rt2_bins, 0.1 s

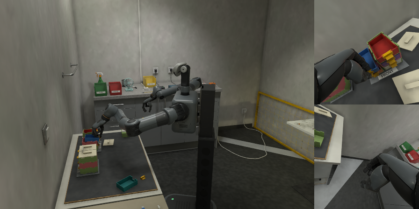R 427 -412 964, -3 1 -100, 98 -19 -3, 26, tips 17 26 123, 25 68 125, 6 68 124, -13 40 66. L 659 155 946, -3 -2 -100, -88 -47 4, 3, tips 16 -37 124, 24 -55 125, 6 -57 124, -14 -42 56. Base. Camera -80 1671 1681, 19 -94 -29, -98 -19 -1

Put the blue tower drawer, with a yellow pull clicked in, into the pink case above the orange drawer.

0 128 128 128 128 128 128 186 128 128 128 128 128 128 128 128 128 128 128 128 128 128 126 128 130 128 255 128 128 128 128 128 128 128 128 128 128 128 128 128 128 128
